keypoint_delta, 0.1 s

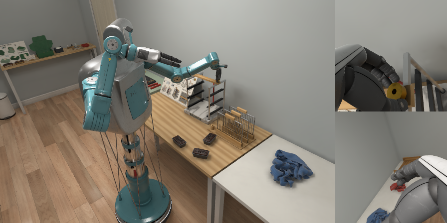R -24 322 923, 63 49 60, 69 -1 -72, 96, tips 15 -12 123, 21 106 124, 4 106 125. L 320 742 1619, 1 100 -1, -34 -1 -94, 29, tips 15 -24 124, 23 -69 125, 7 -68 125. Base. Camera 1871, -4 52 85, 100 8 0

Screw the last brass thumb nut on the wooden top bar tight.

R500500500500500500500500500 L500499498516500504483500501t500500500i500504500m500504500
